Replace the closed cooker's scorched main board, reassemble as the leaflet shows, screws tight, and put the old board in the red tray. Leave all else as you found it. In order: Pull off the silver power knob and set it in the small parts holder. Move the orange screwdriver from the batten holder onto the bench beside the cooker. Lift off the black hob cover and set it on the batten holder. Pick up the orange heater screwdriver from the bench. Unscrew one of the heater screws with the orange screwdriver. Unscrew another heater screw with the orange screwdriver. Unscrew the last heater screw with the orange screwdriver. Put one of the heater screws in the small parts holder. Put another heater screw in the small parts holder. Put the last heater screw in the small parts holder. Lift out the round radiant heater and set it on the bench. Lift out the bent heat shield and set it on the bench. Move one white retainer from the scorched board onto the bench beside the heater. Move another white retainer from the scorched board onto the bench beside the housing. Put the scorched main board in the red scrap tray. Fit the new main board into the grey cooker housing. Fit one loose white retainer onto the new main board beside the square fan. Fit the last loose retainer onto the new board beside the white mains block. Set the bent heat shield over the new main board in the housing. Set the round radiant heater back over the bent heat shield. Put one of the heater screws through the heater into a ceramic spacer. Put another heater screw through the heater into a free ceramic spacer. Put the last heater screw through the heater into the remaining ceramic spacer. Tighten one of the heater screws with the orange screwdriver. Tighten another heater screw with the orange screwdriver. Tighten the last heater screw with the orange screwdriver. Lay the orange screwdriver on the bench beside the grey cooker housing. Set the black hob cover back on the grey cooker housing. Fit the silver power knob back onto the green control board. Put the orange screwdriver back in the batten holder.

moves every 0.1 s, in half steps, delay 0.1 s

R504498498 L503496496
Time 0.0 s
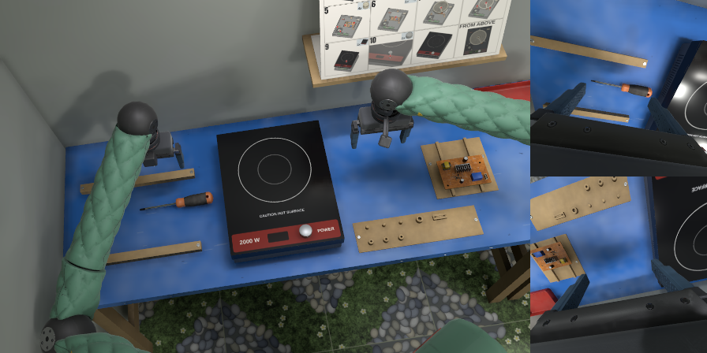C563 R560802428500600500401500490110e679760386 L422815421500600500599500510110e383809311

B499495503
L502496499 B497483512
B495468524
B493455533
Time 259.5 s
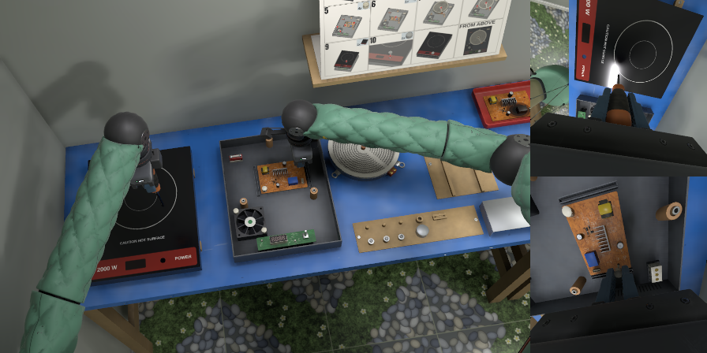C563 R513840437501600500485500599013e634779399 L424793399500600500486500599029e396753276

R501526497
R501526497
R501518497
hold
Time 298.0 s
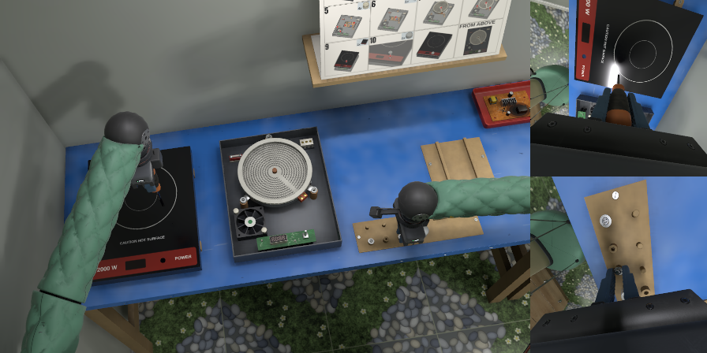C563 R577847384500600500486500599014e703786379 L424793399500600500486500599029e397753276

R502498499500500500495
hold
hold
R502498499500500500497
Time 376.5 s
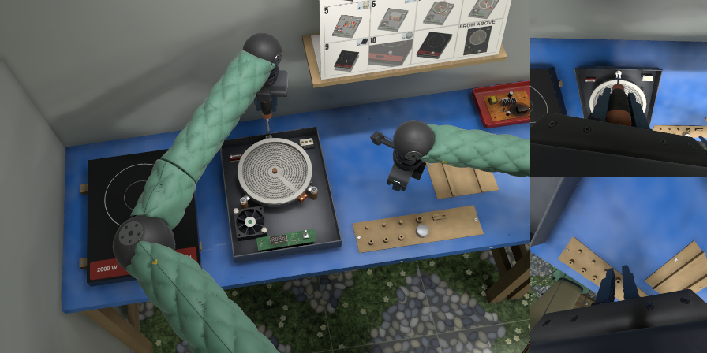C563 R574825410500600500545500589014e697783384 L492803457500600500600500503029e435752342

L501498497500400500500e520520512
L499496498500398500500
L499496498500404500500e519518511
L501504497500440500500
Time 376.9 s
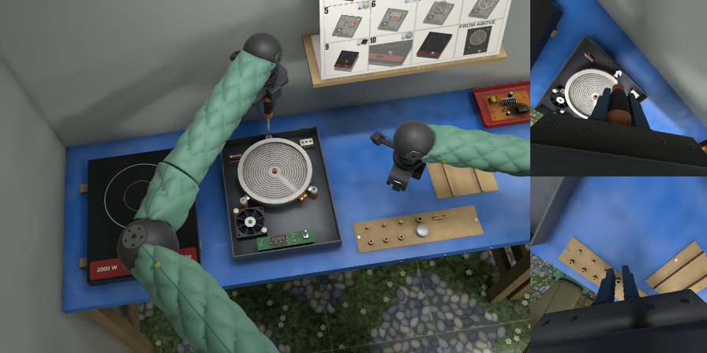C563 R574825410500600500545500589014e697783384 L492803457500600500572500569029e436755342

L501512497
L499510498500512500500
L501504497500538500500
L501504497500568500500e509494509
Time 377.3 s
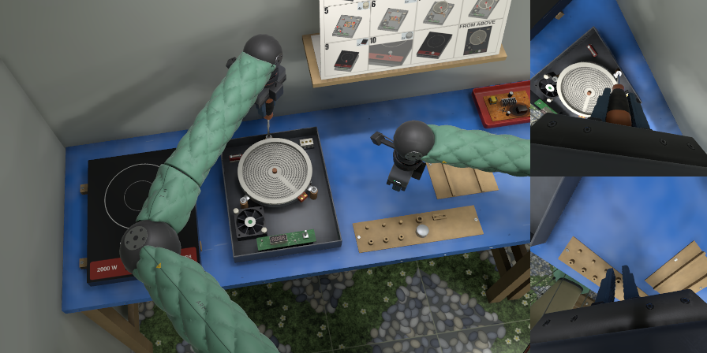C563 R574825410500600500545500589014e697783384 L492804457500600500564500577029e437757342

L499504498500590500500
L499504498500602500500e505484509
L499504498500606500500
L499504498502604499500
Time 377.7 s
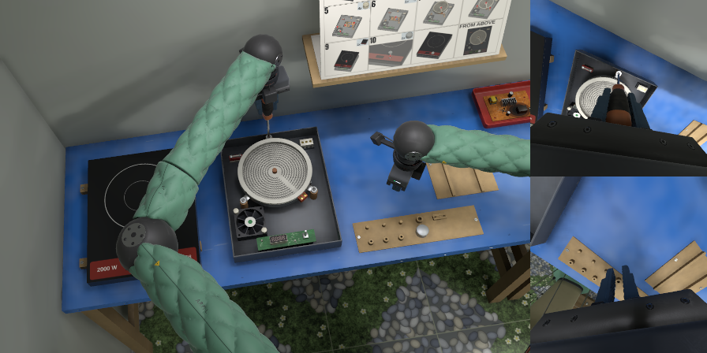C563 R574825410500600500545500589014e697783384 L492804457500600500597500523029e436754342

L499504498502604499500
L499504498502604499500e507490510
L501504497502604499500
L501504497503604501500
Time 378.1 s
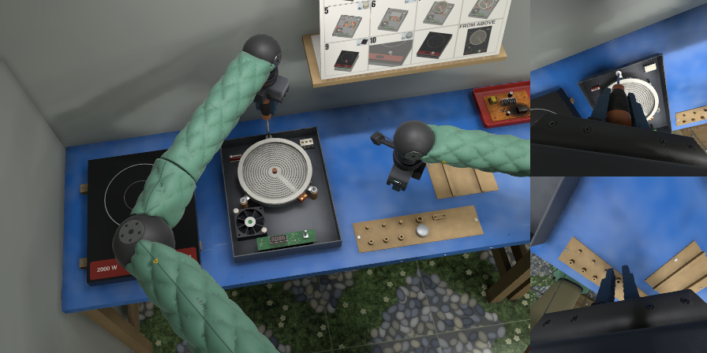C563 R574825410500600500545500589014e697783384 L491804457500600500587499452029e435751343

L501504497503606501500
L499504498502606499500e510494511
L499504498502604499500
L502504499503604501500
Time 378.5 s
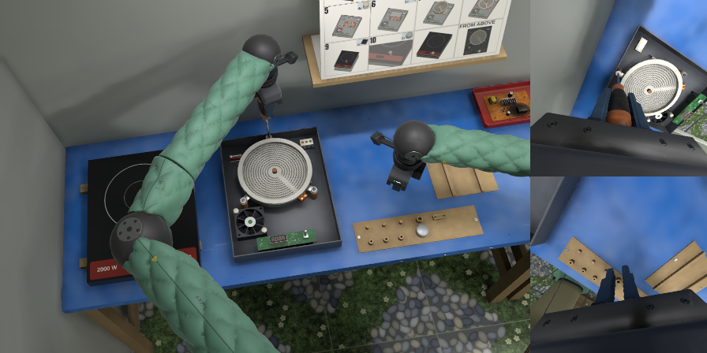C563 R574825410500600500545500589014e697783384 L491804457501600499530499405029e435748343

L502504499503602501500e510492511
L502504499500604500500
L501504497502598499500
L501504497503564501500
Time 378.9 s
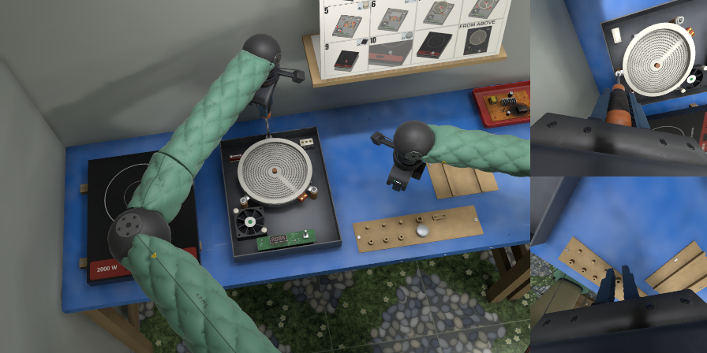C563 R574825410500600500545500589014e697783384 L491804457500600499459499409029e435745343

L501504497502526499500
hold
hold
L501494497
L501488497502498499500
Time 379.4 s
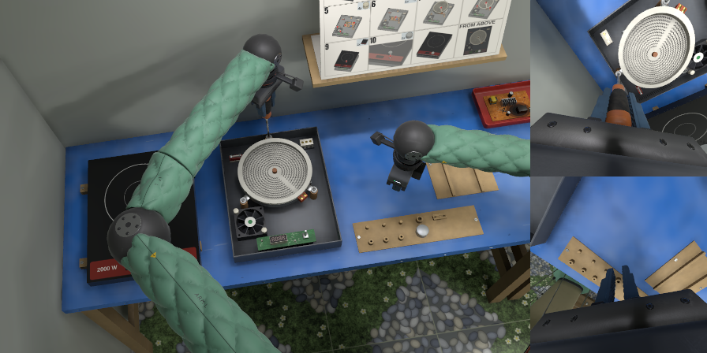C563 R574825410500600500545500589014e697783384 L491804457500600499442499418029e434745343

L502486499502484499500
L501488497500464500500
L500494496500434500500e515508512
L501496497500410500500
